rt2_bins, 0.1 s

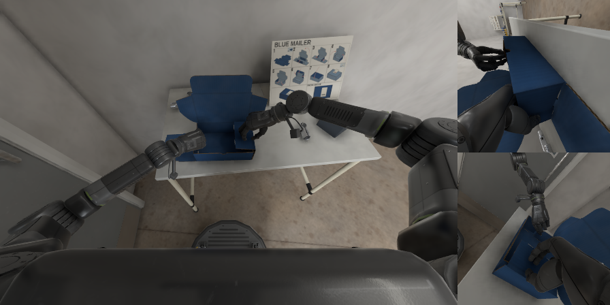R 473 -88 93, 9 16 -98, 1 99 16, 17, tips 18 35 122, 23 66 125, 6 67 125, -10 41 62, -21 40 56. L 509 139 49, 84 11 -53, -11 99 3, 0, tips 16 -40 124, 17 -52 125, 7 -45 62, -10 -43 56, -22 -41 51. Base. Head 0 55. Camera 81 0 588, 54 0 -84, 0 -100 0

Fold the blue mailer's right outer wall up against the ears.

0 125 120 137 133 132 119 177 128 123 128 128 132 128 128 131 128 128 128 128 128 128 129 128 129 127 128 128 128 254 128 128 128 128 128 128 128 128 128 128 128 128 128 128 128 128 128 128 128 128
